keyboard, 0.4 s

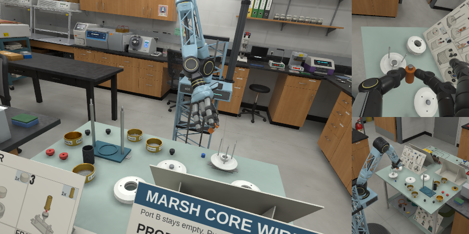R 210 402 827, 42 72 -55, -56 -27 -78, 16, tips 0 -21 175, 30 94 176, 0 18 177, -30 95 176. Base. Camera 619, 5 43 90, 99 -11 0

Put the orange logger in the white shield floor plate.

> d39 r11 s2 k5 e3 l19 x14
